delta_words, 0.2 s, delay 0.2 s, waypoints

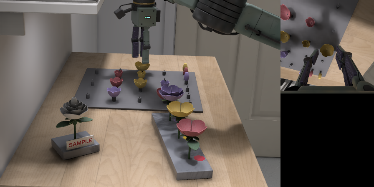R 17 409 1334, 0 100 0, -28 0 96, 52. Base. Camera 1327, 1 37 93, 100 -3 0

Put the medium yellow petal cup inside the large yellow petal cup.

R right 1 down 13 near 1 B500500500
